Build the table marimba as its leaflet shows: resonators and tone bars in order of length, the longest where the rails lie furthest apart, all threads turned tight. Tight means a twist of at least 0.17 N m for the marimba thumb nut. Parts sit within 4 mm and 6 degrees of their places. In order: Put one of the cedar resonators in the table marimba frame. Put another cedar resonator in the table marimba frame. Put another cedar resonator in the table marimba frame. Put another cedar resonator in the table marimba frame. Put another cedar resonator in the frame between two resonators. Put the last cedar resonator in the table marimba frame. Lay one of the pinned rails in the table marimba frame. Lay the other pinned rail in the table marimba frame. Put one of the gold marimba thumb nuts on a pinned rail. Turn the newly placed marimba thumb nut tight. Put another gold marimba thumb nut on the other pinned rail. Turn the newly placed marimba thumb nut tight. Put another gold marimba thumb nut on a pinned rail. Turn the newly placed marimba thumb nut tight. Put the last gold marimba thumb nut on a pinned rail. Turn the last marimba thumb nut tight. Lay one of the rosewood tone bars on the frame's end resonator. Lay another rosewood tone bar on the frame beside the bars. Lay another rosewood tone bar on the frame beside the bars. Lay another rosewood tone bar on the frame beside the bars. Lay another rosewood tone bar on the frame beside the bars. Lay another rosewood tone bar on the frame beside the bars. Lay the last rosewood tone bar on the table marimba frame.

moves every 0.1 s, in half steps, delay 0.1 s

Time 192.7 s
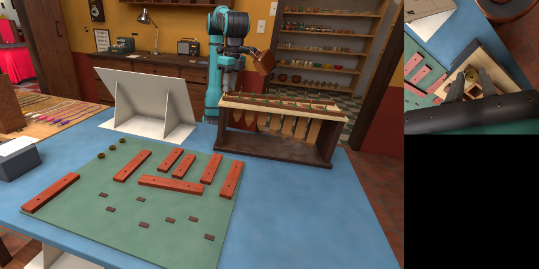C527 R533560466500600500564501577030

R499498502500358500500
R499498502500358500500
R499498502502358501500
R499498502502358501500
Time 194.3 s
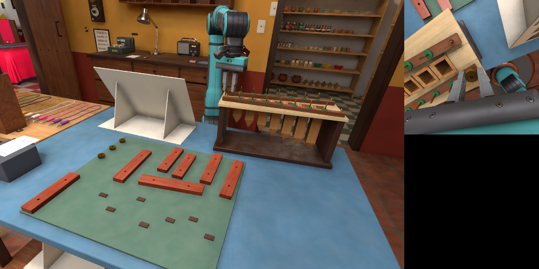C527 R533560466500600500413500549023

R499498502500500500494
R499498502500508500500
R499498502500546500500
R499498502500588500500
R499498502500622500500
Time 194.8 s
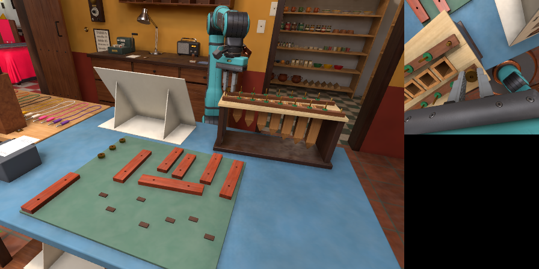C527 R533560466500600500419500559023

R499498502500636500500
R499498502500640500500
R499498502500642500500
R499498502500642500500
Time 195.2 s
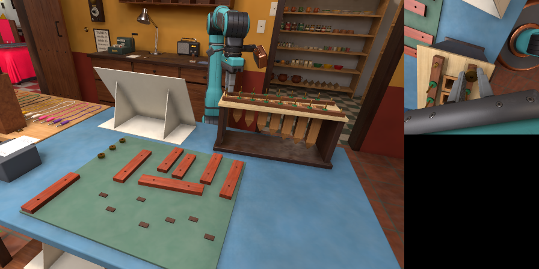C527 R533560466500600500482500598023

R501498503500642500500
R501498503500642500500
R501498503500642500500
R501498503500644500500
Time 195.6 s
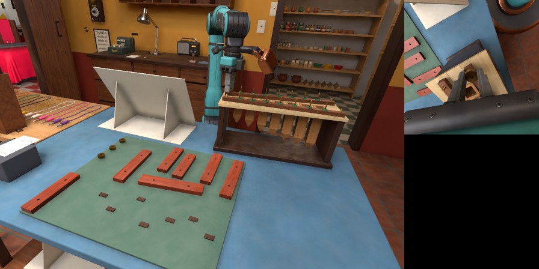C527 R533560466500600500558500581023

R501498503500644500500
R501498503500642500500
R501498503500642500500
R501498503500642500500
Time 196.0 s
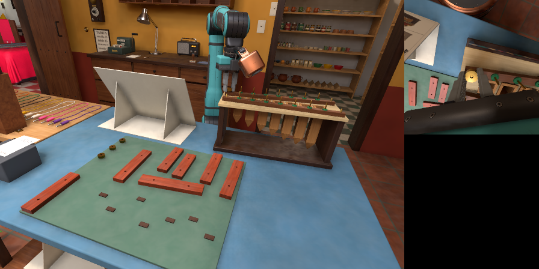C527 R533560466500600500599500514023

R501498503500642500500
R501498503500642500500
R501498503500642500500
R501498503500642500500
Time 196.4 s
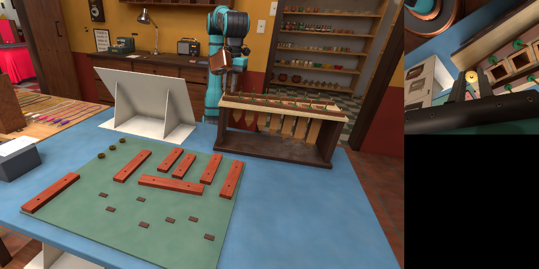C527 R533560466500600500579500438023

R501498503500642500500
R501498503500642500500
R502498501500642500500
R502498501500642500500
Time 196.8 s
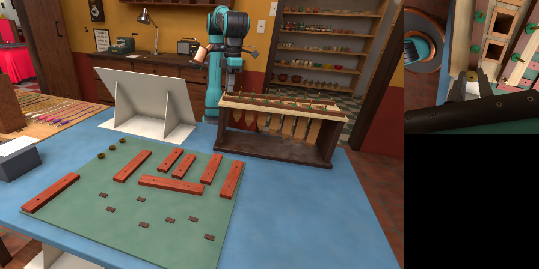C527 R533560466500600500510500401023

R502498501500642500500
R502498501500642500500
R500498500500642500500
R500498500500642500500
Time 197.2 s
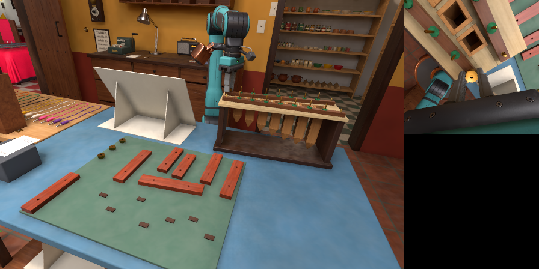C527 R533560466500600500435500424023

R500498500500612500500
R500498500500568500500
hold
hold
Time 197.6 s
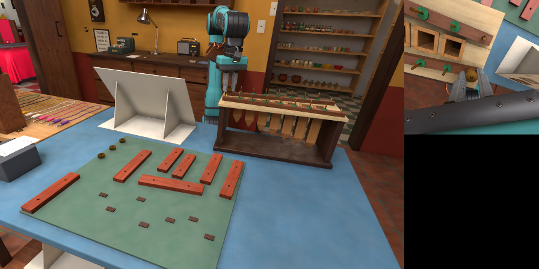C527 R533560466500600500404500472023

hold
hold
R500498500500498500510
R500498500500498500507
hold
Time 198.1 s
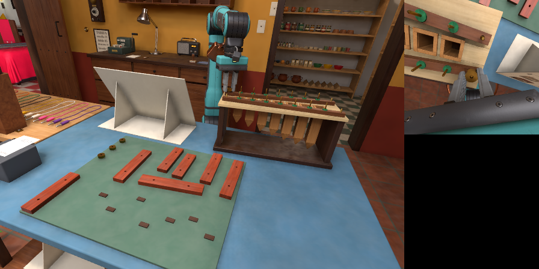C527 R533560466500600500403500474026

hold
R500498504500486500500
R500498504500446500500
R501498503500404500500
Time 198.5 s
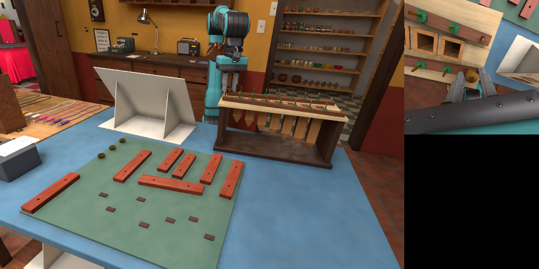C527 R533560466500600500404500472030

R499498502500374500500
R499498502500362500500
R499498502500358500500
R501498503500358500500
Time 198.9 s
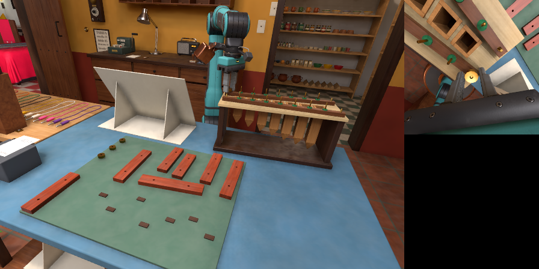C527 R533560466500600500437500423030

R501498503498358499500
R501498503498358499500
R499498502498358499500
R499498502498358499500
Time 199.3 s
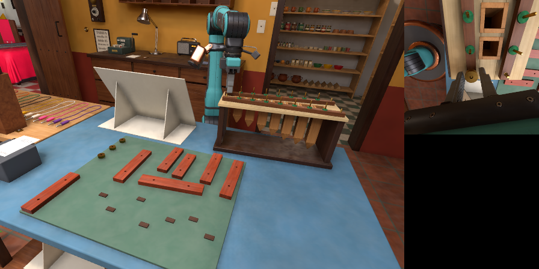C527 R533560466500600500512500401030

R499498502498358499500
R499498502498358499500
R499496502498358499500
R499498502500358500500
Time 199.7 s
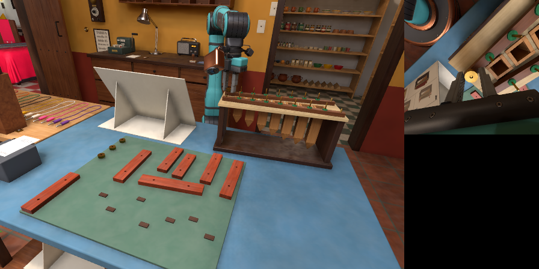C527 R533560466500600500580500440030

R499498502500358500500
R501498503500358500500
R501498503498358499500
R501498503498358499500
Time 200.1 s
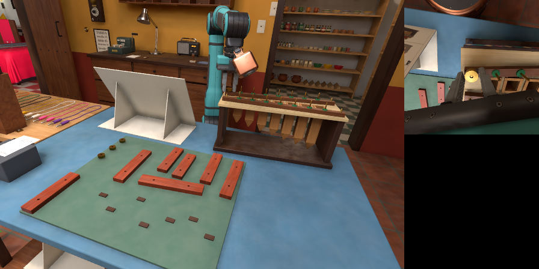C527 R533560466500600500599500516030

R499498502501358498500
R499498502500358500500
R499498502500358500500
R499498502500358500500
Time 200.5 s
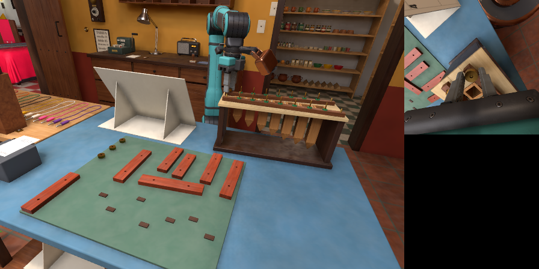C527 R533560466500600500557500582030

R499498502502358501500
R499498502502358501500
R499498502502358501500
R499498502500358500500
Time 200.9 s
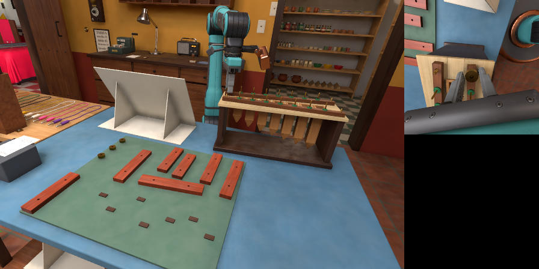C527 R533560466500600500480500598030

R499498502500362500500
R499498502500398500500
R501498503502442501500
R501498503502478501500
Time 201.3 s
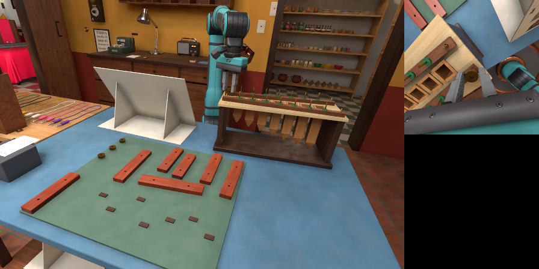C527 R533560466500600499418501557030

hold
hold
hold
R499498502500500500494
hold
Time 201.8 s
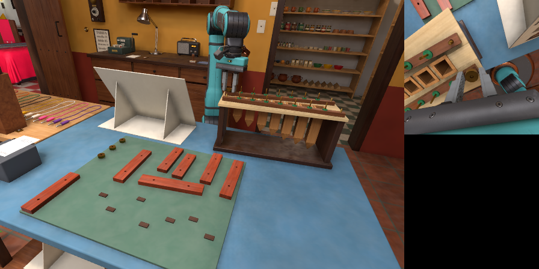C527 R533560466500600500413500549030

R499498502500500500494
R499498502500500500494
hold
R499498502500500500494
R499498502500522500500
R499498502500564500500
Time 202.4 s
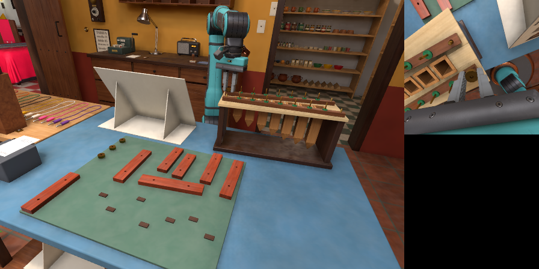C527 R533560466500600500413500549023

R499498502500608500500
R499498502500634500500
R499498502500644500500
R499498502500646500500
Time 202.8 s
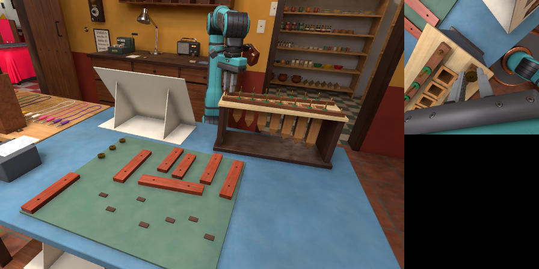C527 R533560466500600500445500583023

R499498502500646500500
R499498502500646500500
R499498502500646500500
R499498502500646500500
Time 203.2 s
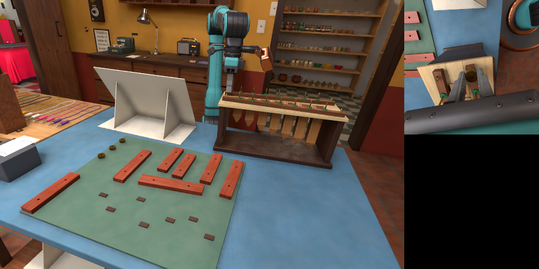C527 R533560466500600500524500597023

R499498502500648500500
R499498502500648500500
R499498502500648500500
R499498502500646500500
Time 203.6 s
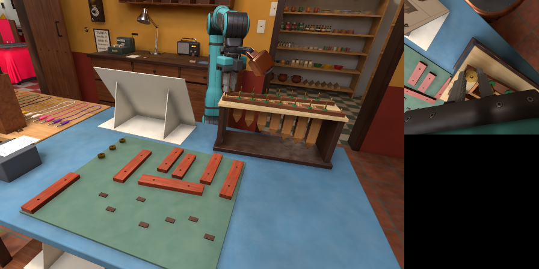C527 R533560466501600500588499548023

R499498502500646500500
R499498502500646500500
R499498502502646501500
R499498502502646501500
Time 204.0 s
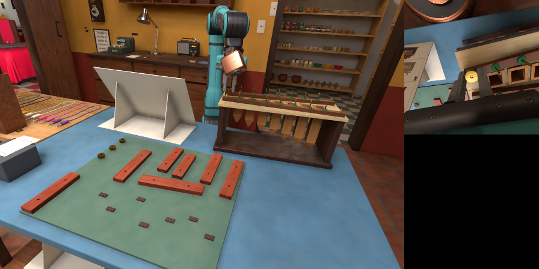C527 R533560466501600500595499467023

R499498502502648501500
R499498502502648501500
R501498503502648501500
R501498503502646501500
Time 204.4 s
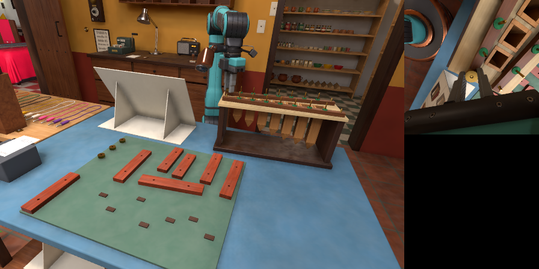C527 R533560466501600500539499408023

R501498503502646501500
R501498503502648501500
R499498502500628500500
R499498502500586500500
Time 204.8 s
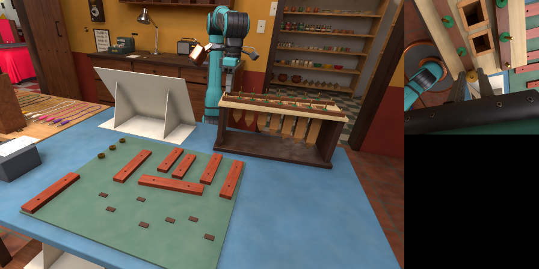C527 R533560466500600500460500408024

hold
hold
R501498503502502501504
R501498503500500500500
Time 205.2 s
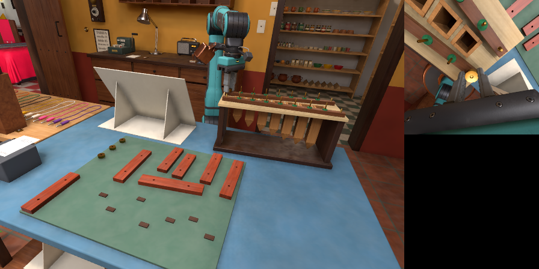C527 R533560466500600500429500429024

hold
hold
hold
R501498503500500500510
R501498503500500500508
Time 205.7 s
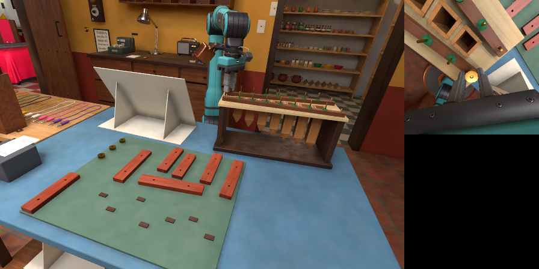C527 R533560466500600500429500430033

R499484502
R497458501500498500500
R486428497500492500500
R467404487500480500500
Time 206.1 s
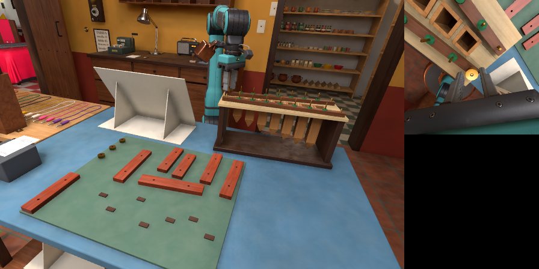C527 R533557466500600500429500429032

R443402475500468500500
R424420468500458500500
R414446462500452500503
R408468461500450500500
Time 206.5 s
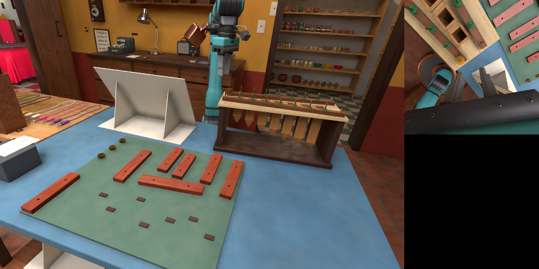C527 R524543462500600500443500418032

R406484461500450500500
R407494459500448500500
R407498459499448502500
R407504457499448502500
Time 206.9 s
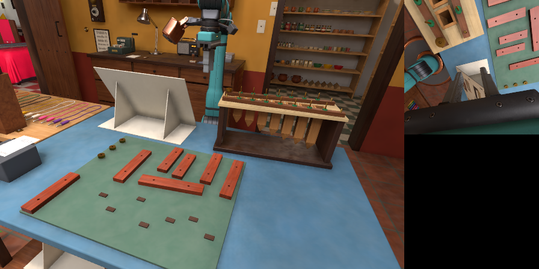C527 R509540456501600500469501405035

R407508457499448502500
R407516457499448502500
R408522460497448501500
R408526460497448501500
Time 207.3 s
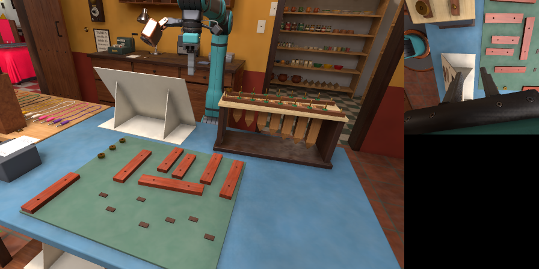C527 R494542449500600501498501400035

R408532460497448501500
R407538459499448502500
R407544459499448502500
R406548461499450502500
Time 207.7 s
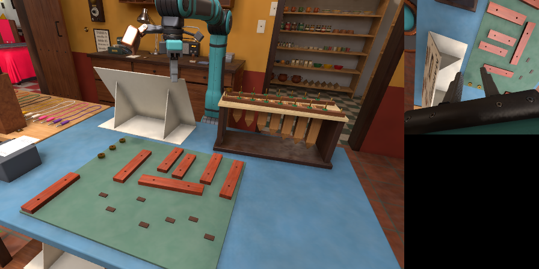C527 R479547442500600500527500404035

R408554461500450500500
R408560461500450500500
R407566463500448500500
R407570463499448502500
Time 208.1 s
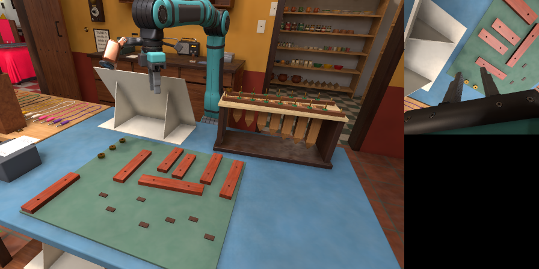C527 R464556435501600500553500415035

R407576463497448501500
R407582463497450501500
R408586461499450502500
R408592461499448502500
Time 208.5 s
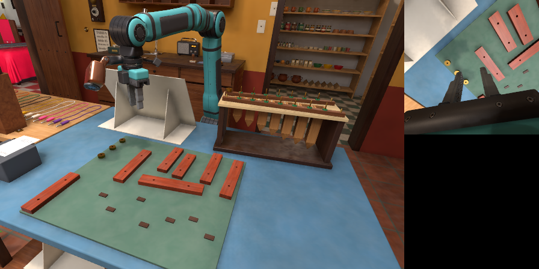C527 R448569429501600500576500435035

R408596461499448502500
R408600461500448500500
R410604462500450500500
R412608461500450500500
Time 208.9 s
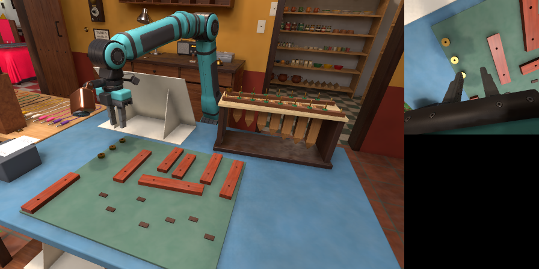C527 R433585422500600500591500459035

R421606467497456501500
R439596474497464501500
R459574484497476501500
R481544493
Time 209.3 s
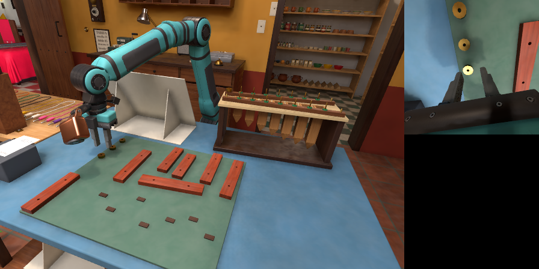C527 R420602417501600500598499483035

hold
hold
hold
hold
hold
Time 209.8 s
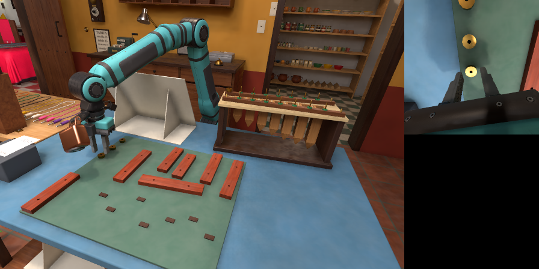C527 R419606416500600500599500486035

R502496501
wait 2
R502504501
R500512500
R500522500
R500524500
R502520501
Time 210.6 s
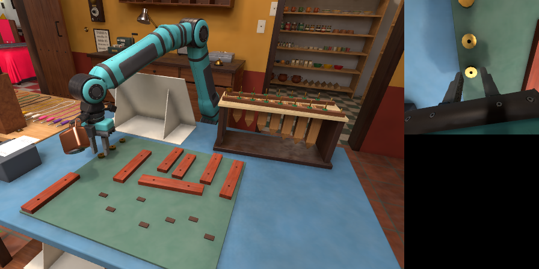C527 R419608416500600500599500486035

R502512501
R501506503
hold
hold
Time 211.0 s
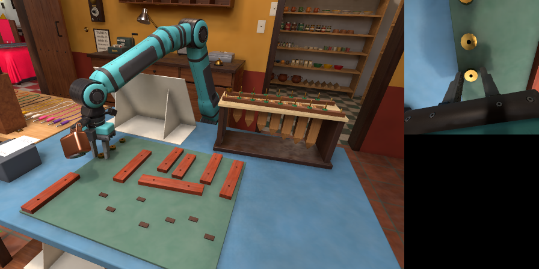C527 R419611416500600500599500486035

R502496501500500500494
R502496501
hold
R502498501500500500494
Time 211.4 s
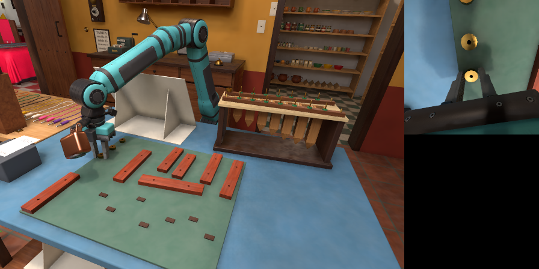C527 R419612416500600500599500486029

hold
R501496503500500500494
hold
R501496503500500500494
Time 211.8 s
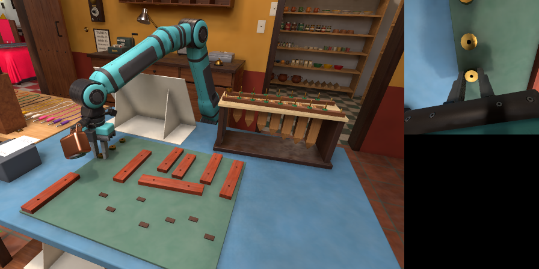C527 R419612416500600500599500486024

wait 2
R506470502500498500500
R513442505499494502500
R542416514499482502500
R570410523500468500500
